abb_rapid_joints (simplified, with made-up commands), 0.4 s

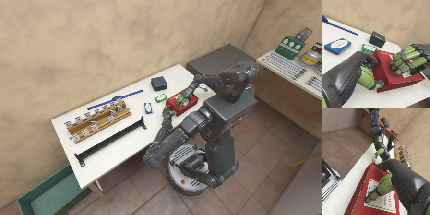R joints 55 37 -67 118 85 -61 -25, 329 3 93, -6 14 -99, -8 99 15, 96, tips 15 -13 123, 21 104 125, 4 106 125, -13 107 122, -28 104 102. L joints -6 63 -41 131 -17 -16 132, 340 107 59, 13 -88 -45, -99 -15 -1, 54, tips 15 -12 124, 21 -81 125, 4 -81 126, -12 -82 122, -28 -84 109. Torso joints 455. Base. Camera -223 704 1087, 48 -40 -78, -56 -83 8
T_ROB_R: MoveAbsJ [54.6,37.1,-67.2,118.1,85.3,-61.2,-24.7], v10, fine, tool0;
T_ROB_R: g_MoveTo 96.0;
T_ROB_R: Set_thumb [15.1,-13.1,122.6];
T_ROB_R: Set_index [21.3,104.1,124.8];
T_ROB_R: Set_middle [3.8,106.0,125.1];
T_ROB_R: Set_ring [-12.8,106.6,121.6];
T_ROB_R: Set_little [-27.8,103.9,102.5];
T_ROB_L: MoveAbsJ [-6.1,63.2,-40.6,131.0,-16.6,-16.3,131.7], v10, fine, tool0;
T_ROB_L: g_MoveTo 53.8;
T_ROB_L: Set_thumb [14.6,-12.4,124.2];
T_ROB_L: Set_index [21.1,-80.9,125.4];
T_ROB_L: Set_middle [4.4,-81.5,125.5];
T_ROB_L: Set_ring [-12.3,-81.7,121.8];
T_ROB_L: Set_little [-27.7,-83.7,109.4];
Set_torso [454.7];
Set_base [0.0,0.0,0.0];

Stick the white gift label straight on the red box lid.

T_ROB_R: MoveAbsJ [53.1,37.5,-67.2,116.9,86.5,-60.1,-27.6], v20, fine, tool0;
T_ROB_R: g_MoveTo 89.5;
T_ROB_R: Set_thumb [15.3,-3.3,124.9];
T_ROB_R: Set_index [21.4,105.6,124.4];
T_ROB_R: Set_middle [3.8,106.1,125.1];
T_ROB_R: Set_ring [-12.8,107.0,121.8];
T_ROB_R: Set_little [-27.9,104.2,102.5];
T_ROB_L: MoveAbsJ [-5.9,62.1,-41.3,131.4,-16.8,-17.9,131.1], v20, fine, tool0;
T_ROB_L: g_MoveTo 53.9;
T_ROB_L: Set_thumb [15.0,-12.0,124.4];
T_ROB_L: Set_middle [4.5,-81.6,125.5];
T_ROB_L: Set_little [-27.4,-83.5,108.8];
